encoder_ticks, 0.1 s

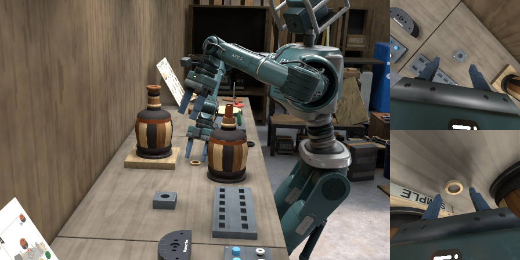R joints 93 26 -125 106 -114 34 33, 435 -29 31, 21 37 -91, -87 50 0, 66. L joints 123 76 -104 119 82 -94 -109, 432 379 314, 36 21 -91, 51 -86 0, 71. Torso joints 412. Base. Camera 314 1689 634, 7 -96 -27, -100 -8 2
3101,2340,622,3250,755,2433,2422,66,3448,2908,866,3402,2980,974,812,71,412,0,0,2048

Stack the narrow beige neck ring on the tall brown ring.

3079,2332,622,3237,725,2434,2436,26,3448,2908,866,3402,2980,974,812,71,412,0,0,2048
